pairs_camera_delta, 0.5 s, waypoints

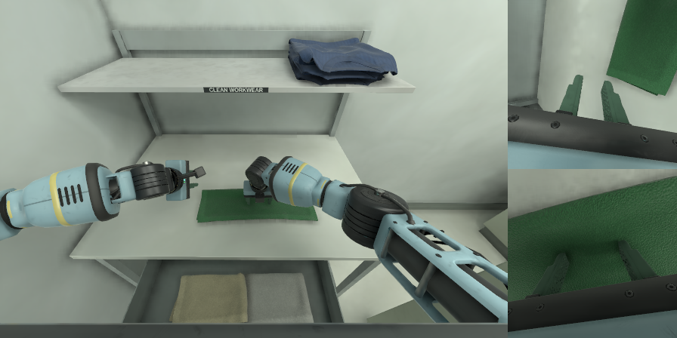R 21 129 734, 1 59 81, 100 -1 0, 73. L -202 34 615, 14 2 99, 3 100 -3, 28. Base. Head 0 43. Camera 1416, 0 -73 -68

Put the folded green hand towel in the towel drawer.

R: position x=+0 y=+1 z=+1 rotation rx=+0.0 ry=+0.1 rz=-0.5 grip=-4 | L: position x=+0 y=+1 z=+0 rotation rx=+0.1 ry=+0.0 rz=+0.0 | base forward=+0 left=+0 turn_left=+0.0 | head pan=+0.0 tilt=-0.4
